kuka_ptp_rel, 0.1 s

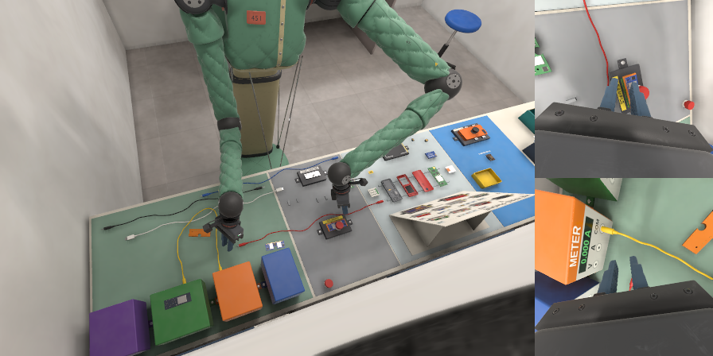R joints 12 -7 3 100 -16 -86 49, 793 -247 923, 41 -17 -90, -77 -59 -24, 22. L joints 63 47 -97 107 -143 79 -33, 716 257 921, 34 28 -90, 91 -32 24, 22. Torso joints 930. Base. Camera 1081 -190 1949, -47 12 -87, 17 98 5

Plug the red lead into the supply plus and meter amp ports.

R: PTP_REL {A1 -0.31, A2 0.27, A3 -1.26, A4 0.09, A5 -0.67, A6 -0.55, A7 4.08}
L: PTP_REL {A1 -0.45, A2 1.77, A3 0.13, A4 0.25, A5 0.00, A6 -0.03, A7 1.41}
SET_torso({t1 0.9})
